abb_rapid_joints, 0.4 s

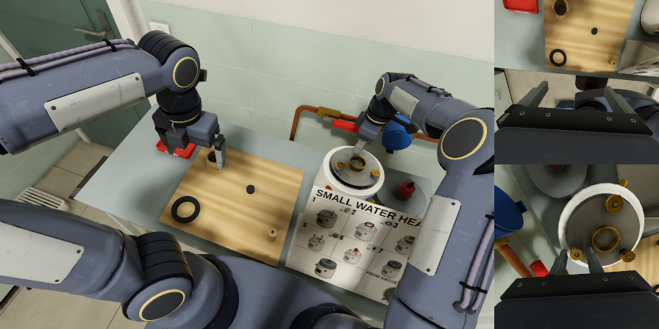R joints -11 57 -7 60 -15 67 121, 617 -147 206, 0 0 -100, -96 29 1, 36. L joints -37 -10 -22 116 -23 80 21, 301 238 383, 0 0 -100, 0 -100 0, 110. Torso joints 590. Base. Head 20 56. Camera 40 25 812, 53 19 -83, 34 -94 0
T_ROB_R: MoveAbsJ [-10.7,56.7,-6.5,60.0,-15.4,66.9,120.6], vmax, fine, tool0;
T_ROB_R: g_MoveTo 36.0;
T_ROB_L: MoveAbsJ [-37.4,-10.1,-22.1,116.1,-23.5,80.0,21.4], vmax, fine, tool0;
T_ROB_L: g_MoveTo 110.0;
Set_torso [589.7];
Set_base [0.0,0.0,0.0];
Set_head [19.8,55.6];

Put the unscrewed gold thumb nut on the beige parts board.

T_ROB_R: MoveAbsJ [-10.7,56.6,-6.6,60.1,-15.4,66.8,120.9], vmax, fine, tool0;
T_ROB_R: g_MoveTo 11.0;
Set_base [0.0,0.1,0.0];
Set_head [19.6,55.6];
